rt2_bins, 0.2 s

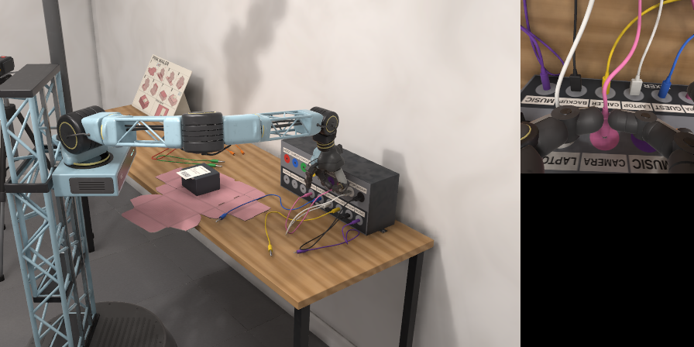R 886 43 137, 18 16 -97, -60 80 1, 4, tips 0 -16 159, 30 95 176, 0 11 161, -30 94 176. Base. Camera 612 -1929 1112, 1 91 -42, 100 -1 0

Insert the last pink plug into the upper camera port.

0 128 128 128 128 128 128 254 128 128 128 128 128 128 128 128 128 128 128 128 128 128 128
